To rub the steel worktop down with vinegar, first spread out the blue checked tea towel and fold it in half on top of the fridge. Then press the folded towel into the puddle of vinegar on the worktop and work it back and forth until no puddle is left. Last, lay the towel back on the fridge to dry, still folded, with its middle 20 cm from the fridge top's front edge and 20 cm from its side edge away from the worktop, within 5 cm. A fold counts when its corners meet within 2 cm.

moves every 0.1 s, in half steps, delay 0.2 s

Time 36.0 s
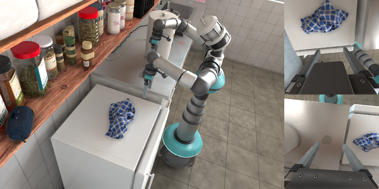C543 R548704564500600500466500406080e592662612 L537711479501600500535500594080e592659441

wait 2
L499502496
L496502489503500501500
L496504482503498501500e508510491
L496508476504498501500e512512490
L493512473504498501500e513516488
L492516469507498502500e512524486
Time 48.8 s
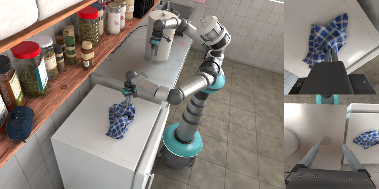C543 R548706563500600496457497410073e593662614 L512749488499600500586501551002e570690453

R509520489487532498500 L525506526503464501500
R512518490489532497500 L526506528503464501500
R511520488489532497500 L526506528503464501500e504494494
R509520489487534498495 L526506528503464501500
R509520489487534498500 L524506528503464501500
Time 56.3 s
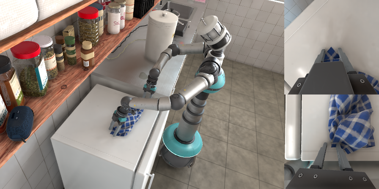C543 R541770512485593466408499540032e584700589 L491770448471594481446500584044e573697451

R495510504 L502510499
R499510503501500496487 L502510499502500499490
R499510503 L502510499502500499490
R497510503501502497495 L501510497500500500490
R495510504 L502510499500502500491
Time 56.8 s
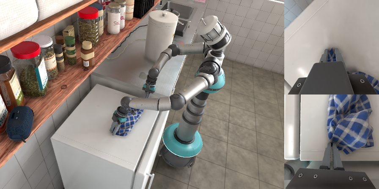C543 R540770512485593467408500540005e584700588 L491770448471594481446500584022e573697451

R495510504 L502510499502502499493
R493510504
R493510504 L502510499499500498495
R493510504 L501508497499500498500
R494506506 L501506497
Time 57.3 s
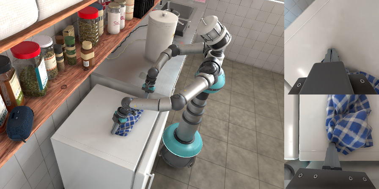C543 R539770513485593467408500540000e584700588 L492770447470594482447500585002e574697450

R498496507 L501496496
R501484508 L498484492
R504466507 L493466492
R509456508 L493458492
R506470506 L494472496
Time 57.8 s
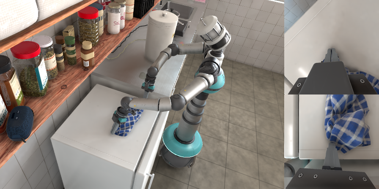C543 R539767514486593467409500540000e584699589 L492768446471594482447500585002e574696449

hold
hold
L500500500
hold
hold
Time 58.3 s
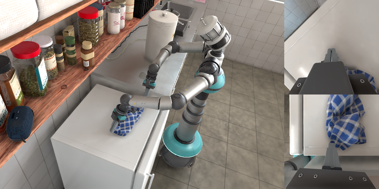C543 R540762515486593467409500541000e584696591 L491763445471594481447500585002e574695449

R501500497500506500520
R501500497498512501539
R503502497499518503500
R503504497499524503536
R503504495498526501500
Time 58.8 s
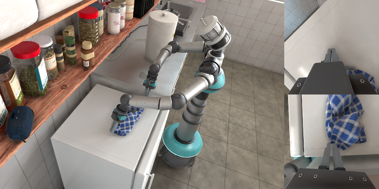C543 R540762515483593467411500546013e584696592 L491763445471594482447500585002e574695449

R503502497498522501500
R503500497500512500500
R500500500500504500500
hold
hold
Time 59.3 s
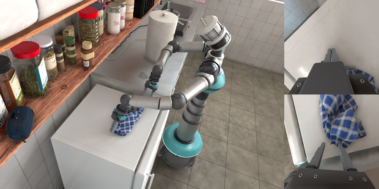C543 R541763514477593470421500561045e584695592 L491763445471594481447500585002e574695449

R499502498500494500500
R499502496503486501500
R498504494503478501500
R498506492503472501500
R498510492503470501500
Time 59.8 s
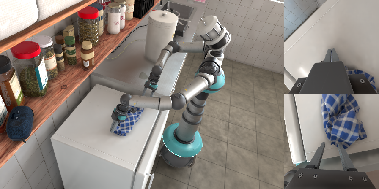C543 R540763513479593469417499555045e584695591 L491763445471594481447500585002e574695449

R496516493503472501500
R497524497501482502500
R499530498501492502500
R500526500
R500518500
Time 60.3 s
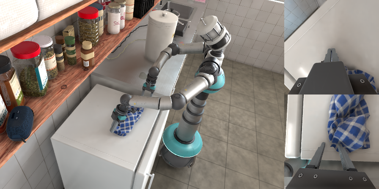C543 R540768512485593467407497536045e584698588 L491763445471594481447500585002e574695449

R501510502
hold
hold
R499510503501500497487
R497508505501500497474
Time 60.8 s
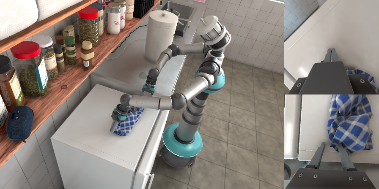C543 R539770512484593467406497535044e584700588 L491763445471594481447500585002e574695449

R497508505
R499508504502500499476
R499508504
R499510504499500498493
R499510504
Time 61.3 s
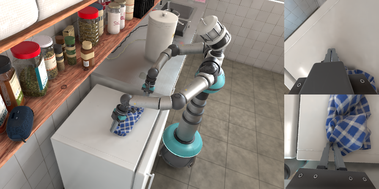C543 R538770513484593467406496535009e584700588 L491763445471594481447500585002e574695449

R497510505501500497495
R496510508
R494510508
R494508508
R496506508
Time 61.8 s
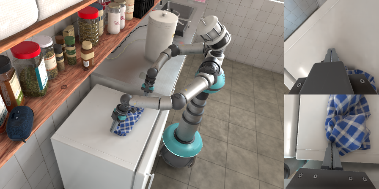C543 R538770513485593466406497534002e584700588 L491763445471594481447500585002e574695449

R499496509
R504484511
R509464510
R511456509
R508470506
